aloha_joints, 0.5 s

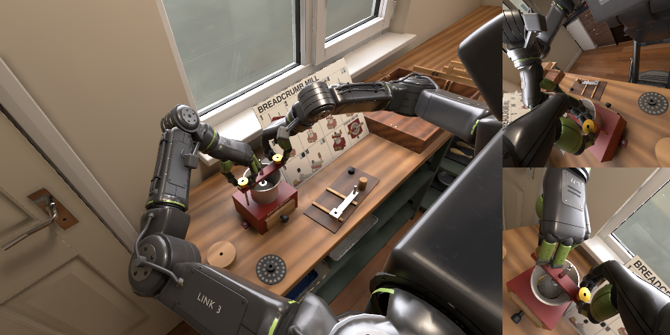R joints 74 31 -68 113 49 -90 60, 493 -59 180, 0 0 -100, 98 22 0, 21, tips 15 28 124, 23 64 125, 6 64 125, -10 43 56, -22 42 51. L joints 75 21 -60 70 104 -98 -72, 494 65 180, 1 0 -100, 53 85 0, 21, tips 15 -29 124, 23 -65 125, 6 -64 124, -10 -42 56, -22 -42 51. Torso joints 425. Base. Camera 63 296 682, 62 -38 -69, -62 -77 -13
[1.313, 0.375, -1.043, 1.227, 1.819, -1.709, -1.259, 0.22, 0.015, -0.029, 0.124, 0.023, -0.065, 0.125, 0.006, -0.064, 0.124, -0.010, -0.042, 0.056, -0.022, -0.042, 0.051, 1.289, 0.541, -1.191, 1.966, 0.852, -1.564, 1.047, 0.22, 0.015, 0.028, 0.124, 0.023, 0.064, 0.125, 0.006, 0.064, 0.125, -0.010, 0.043, 0.056, -0.022, 0.042, 0.051, 0.425, 0.000, 0.000, 0.000]

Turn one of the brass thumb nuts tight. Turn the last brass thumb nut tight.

[1.351, 0.297, -1.068, 1.102, 1.837, -1.841, -1.477, 0.06, 0.016, -0.041, 0.121, 0.023, -0.060, 0.123, 0.006, -0.060, 0.122, -0.011, -0.042, 0.056, -0.021, -0.041, 0.052, 1.313, 0.481, -1.229, 1.959, 0.785, -1.710, 1.280, 0.07, 0.016, 0.041, 0.121, 0.023, 0.060, 0.123, 0.006, 0.060, 0.123, -0.010, 0.043, 0.056, -0.022, 0.042, 0.050, 0.425, 0.000, 0.000, 0.000]
